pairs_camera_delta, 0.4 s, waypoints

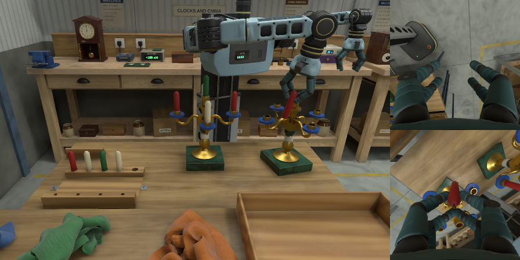R 314 -106 873, -16 84 53, -80 -42 43, 13, tips 18 -15 129, 19 14 129, -19 5 127, -19 -5 127. L 715 -291 1286, -1 91 42, 99 7 -13, 52, tips 19 34 131, 19 -34 131, -19 -34 131, -19 34 131. Base. Camera 574, 1 -91 -42

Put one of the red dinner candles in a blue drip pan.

R: position x=+103 y=-3 z=+27 rotation rx=+0.2 ry=-1.1 rz=-0.8 grip=-13 thumb thumb_x=+0 thumb_y=+25 thumb_z=-13 index index_x=+0 index_y=-37 index_z=-26 middle middle_x=+0 middle_y=-28 middle_z=-21 ring ring_x=+0 ring_y=+28 ring_z=-20 | L: position x=+0 y=+0 z=+0 rotation rx=+0.0 ry=+0.0 rz=+0.1 grip=-1 thumb thumb_x=+0 thumb_y=+0 thumb_z=+0 index index_x=+0 index_y=+0 index_z=+0 middle middle_x=+0 middle_y=+0 middle_z=+0 ring ring_x=+0 ring_y=+1 ring_z=+0
